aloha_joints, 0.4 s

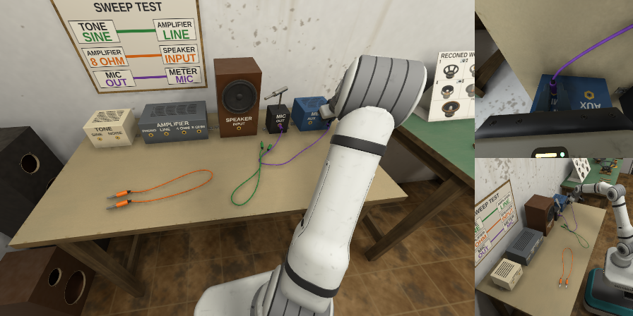R joints 38 28 89 12 34 -44, 611 -403 874, 46 -22 -86, 9 98 -20, 11. Torso joints 294. Base. Camera 5 131 1331, 71 -17 -68, -23 -97 0
[0.669, 0.492, 1.545, 0.211, 0.586, -0.773, 0.10, 0.294, 0.000, 0.000, 0.000]

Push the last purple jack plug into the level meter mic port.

[0.669, 0.496, 1.539, 0.207, 0.592, -0.769, 0.28, 0.294, 0.000, 0.000, 0.000]
